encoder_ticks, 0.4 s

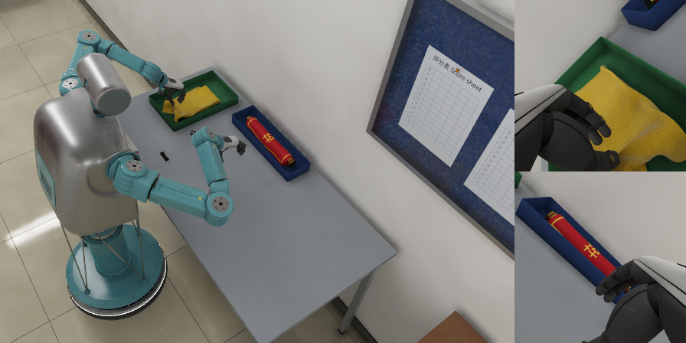R joints 80 51 -67 130 41 -89 70, 525 -188 892, 11 0 -99, 99 0 11, 69, tips 15 5 124, 21 89 126, 4 89 126. L joints 107 63 -105 122 51 -64 72, 525 262 836, -4 0 -100, -100 -2 4, 18, tips 15 -30 124, 21 -64 125, 5 -64 125. Torso joints 193. Base. Camera -172 -1247 2324, 40 50 -77, 82 -57 5
2960,2627,1291,3522,2509,1031,2845,69,15,5,124,21,89,126,4,89,126,3262,2763,850,3438,2630,1316,2863,18,15,-30,124,21,-64,125,5,-64,125,193,0,0,2048

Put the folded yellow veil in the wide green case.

2960,2628,1291,3522,2509,1031,2845,69,15,4,124,21,89,126,4,89,126,3279,2666,863,3244,2694,1376,2775,9,15,-35,123,21,-60,125,4,-62,124,193,0,0,2048
